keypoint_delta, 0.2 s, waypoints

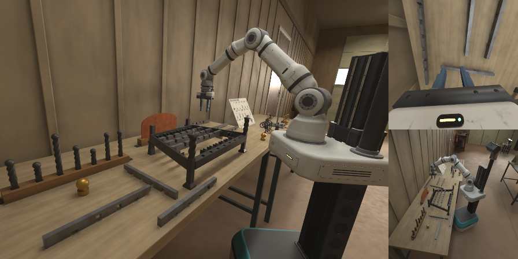R 82 185 1227, 1 100 -1, 87 -1 -50, 34. Base. Camera 329, 2 26 97, 100 -7 0

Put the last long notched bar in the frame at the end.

R440575605505500507495500493 B501500500
